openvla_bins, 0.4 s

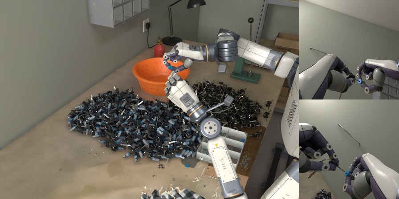R 64 -118 1092, -70 51 50, -71 -53 -47, 1, tips 18 35 106, 19 57 107, 7 45 63, -10 43 56, -22 42 51. L 83 -84 1034, -32 -59 74, 57 50 65, 0, tips 16 -38 124, 17 -52 125, 6 -45 63, -10 -43 56, -22 -42 50. Base. Camera 908, 1 -84 -54

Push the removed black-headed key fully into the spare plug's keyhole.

128 128 128 128 128 128 0 128 128 128 128 128 128 128 128 128 128 128 128 128 128 128 128 128 128 128 128 128 0 128 128 128 128 128 128 128 128 128 128 128 128 128 128 128 128 128 128
